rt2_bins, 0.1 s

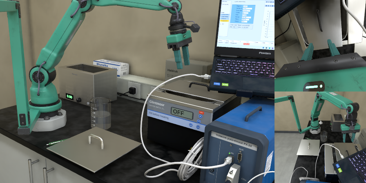R 556 -129 288, 22 -5 -98, -70 -71 -12, 48. Camera 222 -1179 493, 14 95 -28, 99 -14 3

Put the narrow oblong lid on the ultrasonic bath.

0 132 124 124 128 128 128 144
